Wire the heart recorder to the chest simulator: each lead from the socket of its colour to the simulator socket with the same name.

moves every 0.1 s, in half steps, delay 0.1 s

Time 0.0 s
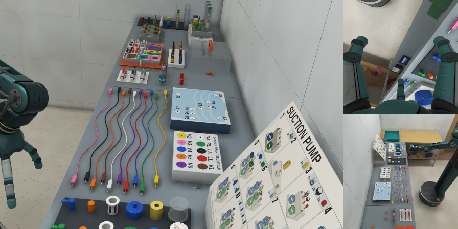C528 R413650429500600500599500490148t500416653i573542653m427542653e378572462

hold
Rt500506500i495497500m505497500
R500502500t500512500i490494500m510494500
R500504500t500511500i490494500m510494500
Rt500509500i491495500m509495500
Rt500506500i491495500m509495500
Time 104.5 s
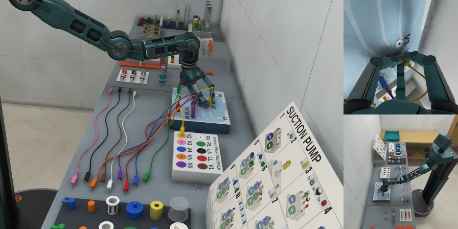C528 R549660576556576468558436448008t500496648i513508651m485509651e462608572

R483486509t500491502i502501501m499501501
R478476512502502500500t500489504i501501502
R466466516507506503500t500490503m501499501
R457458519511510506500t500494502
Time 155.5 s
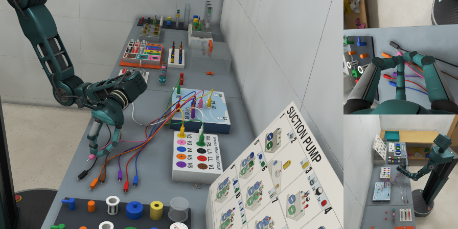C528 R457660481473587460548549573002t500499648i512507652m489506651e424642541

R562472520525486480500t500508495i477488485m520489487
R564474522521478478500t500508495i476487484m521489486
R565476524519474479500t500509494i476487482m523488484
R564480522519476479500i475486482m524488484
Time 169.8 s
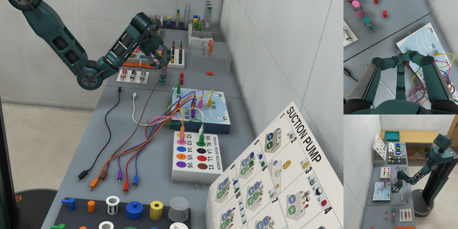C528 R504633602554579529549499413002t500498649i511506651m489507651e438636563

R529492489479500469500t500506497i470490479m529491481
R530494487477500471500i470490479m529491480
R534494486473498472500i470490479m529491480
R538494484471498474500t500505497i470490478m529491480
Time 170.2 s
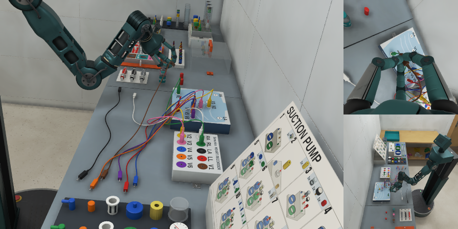C528 R511631599571568518546475415002t500498649i511506651m489507651e436636565

R540498483470496479500i470491478m529491480
R542500483467496483500i470491478m529492480
R542502483465494487500t500504498i470491479m529492481
R540506485464492492500i470491479m529492481
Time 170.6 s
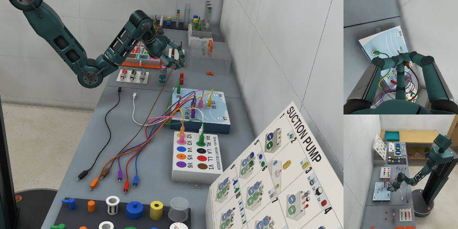C528 R520630595581559506542449425002t500498649i511506651m489507651e437635568

R540508485464490494500i470491479m529492481
R538512486465490496500t500504498i470491478m529492481
R536514486465490496500t500503499i470492479m529493481
R534516486465490498500i469492479m529493481
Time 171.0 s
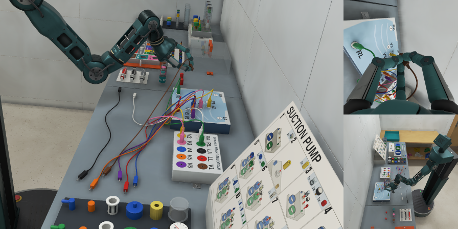C528 R529631591584554497544430444002t500498650i511506651m489507651e441632570

R531516489464492500500i469492479m529493481
R525516492464492502500i469492478m529493481
R521516492464490502500t500502499i469492478m530493481
R521516492466486504500i469492478m530493480
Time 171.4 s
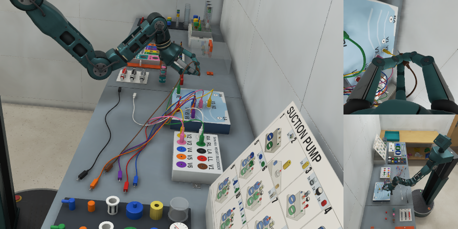C528 R535635589585552488546418467003t500497650i511506651m489507651e444629574

R521518492469482509500i469492478m530493480
R523520492470482513500i469492478m530493480
R525526492473484519500t500515490i476486483m524486484
R525528494477484522500
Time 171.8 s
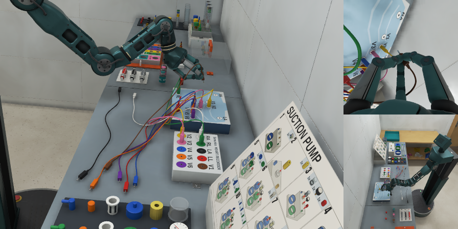C528 R540639587583554486554416494003t500497650i511506651m489507651e447625576

R525532492486486527500
R525534492493488530500i475486482
R521532492500490526500
R517530495504494522500
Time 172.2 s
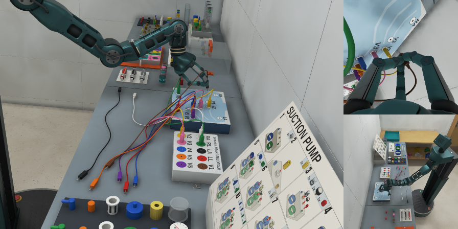C528 R545646585573567487568428510001t500500648i511507652m489507651e455616576

R513528496503498516500
R510526498
R504518499
hold
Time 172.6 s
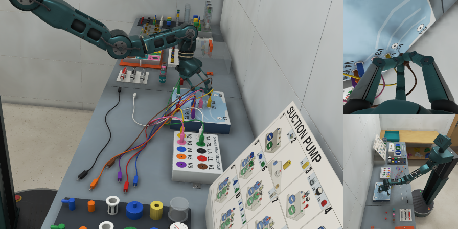C528 R548653585565575490576436511001t500500648i511507652m489507651e461608575

hold
hold
R500502500
R500506498502498502500
R498508498
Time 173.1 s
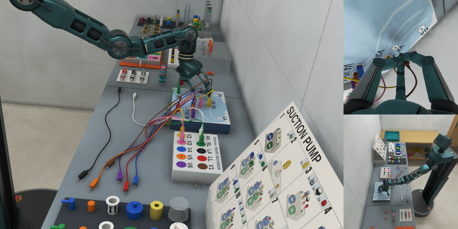C528 R548654584565575490576436511001t500500648i511507652m489507651e461609575

R497508496
R500506498
R500506500
R500506500
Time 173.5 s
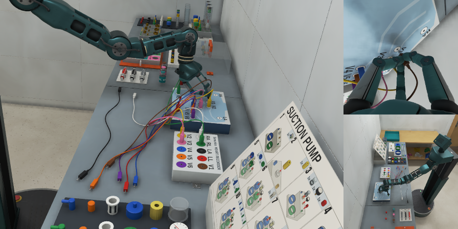C528 R548655584565576492576436511001t500500648i511507652m489507651e461609575

R500508500
R500508500
R500508500
R500506500
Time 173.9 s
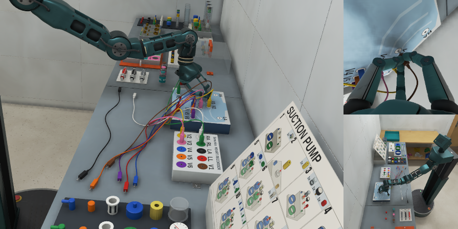C528 R548657584565576491576436511001t500500648i511507652m489507651e460609575

hold
hold
R502510500
R502514500
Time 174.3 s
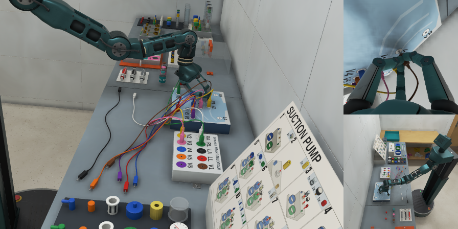C528 R548657584565575491576436511001t500500648i511507652m489507651e460610575

R502516500
R504516499
R504520499500500502500
R504522499
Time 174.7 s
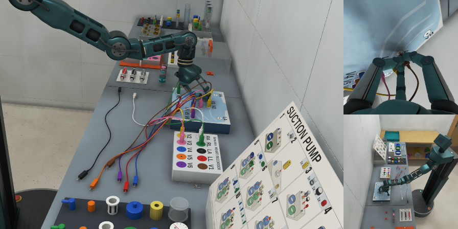C528 R548659584565575491576435511002t500501648i511507652m489507651e460609575

R506526499
R506528499
R506522499
hold
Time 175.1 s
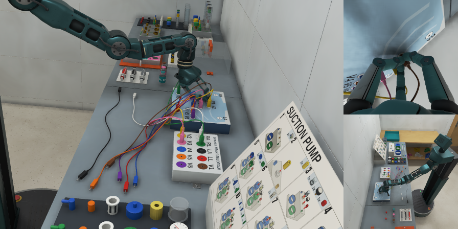C528 R548660584565575492576436511002t500502647i511507651m489507651e461609575

hold
R506514499
R504508499t500508495i481489487m519489488
R502504500t500503499i493496497m507496497
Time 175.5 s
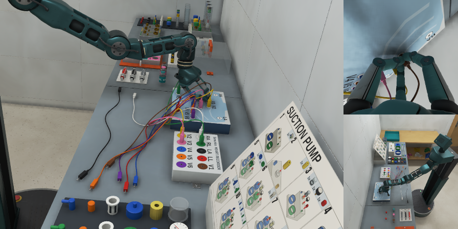C528 R548660584565575492576436511002t500501647i511507651m489507651e461609575

R500500500t500499500i501500500m499500500
R500498500
Rt500498499i501501499m499501499
R502498502t500498499i501501499m499501499
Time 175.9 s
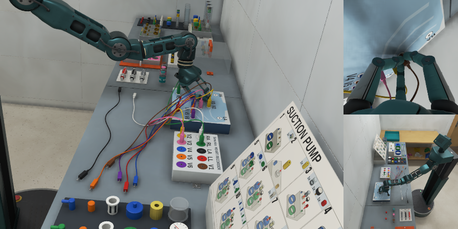C528 R548660584565576492576436511004t500500648i513508652m487508652e460610574

Rt500498500
R496496501t500489503i505503501m495503501
R490492502t500486504i504502501m493504501
R484488503t500487504i502501501m495503501
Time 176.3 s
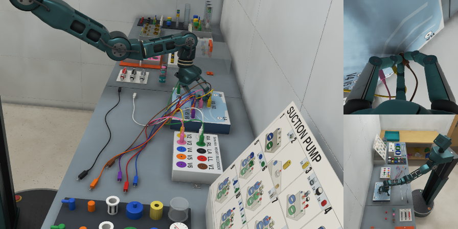C528 R548659584565576492576436511014t500492649i516509652m484509651e460610575

R478482504t500492502m499500500
R474478502t500496501m502499500
R472476503500500498500t500498501m503498501
R482484501
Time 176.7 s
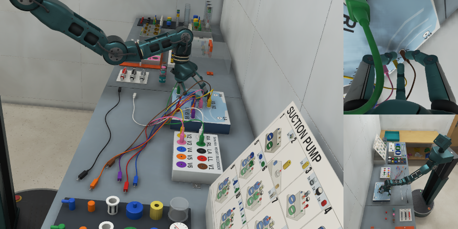C528 R543655585565576492576436511023t500482652i517510652m482511652e457614575

R492496501m501499500
hold
hold
R500500500
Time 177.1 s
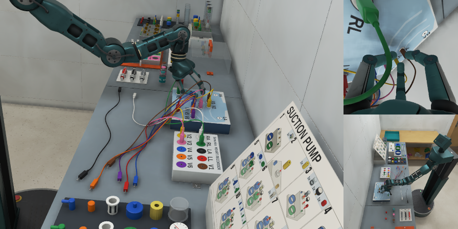C528 R541654585565575492576436511022t500481652i517510652m483510652e455616575

R500494500e500494500
R500482500e500484500
R500472500e500472500
R500462500e500462500
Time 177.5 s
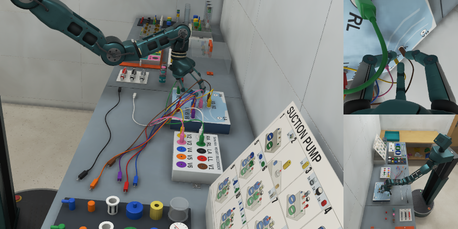C528 R541651585565575492576436511022t500481652i517510652m483510652e456615575

R500454500e500456500
R500446500e502454502
R500450500e502456500
R500458500e500458500
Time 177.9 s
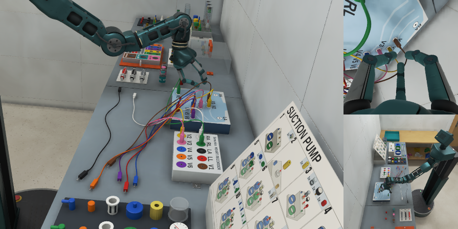C528 R541641585565575492576436511022t500481652i517510652m483510652e456606575

R500460500e500458500
R500458500e500458500
R500460500e500460500
R500462500e500460500
